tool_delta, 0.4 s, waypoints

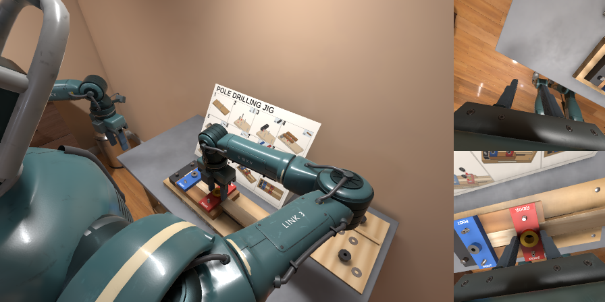R -41 540 424, 0 100 0, 73 0 -68, 44. L -390 475 587, -1 100 0, 88 0 -47, 47. Base. Camera 618, -2 66 75, 100 2 0

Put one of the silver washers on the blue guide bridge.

R502505483500500500494 L500500499500500500500 B500500500
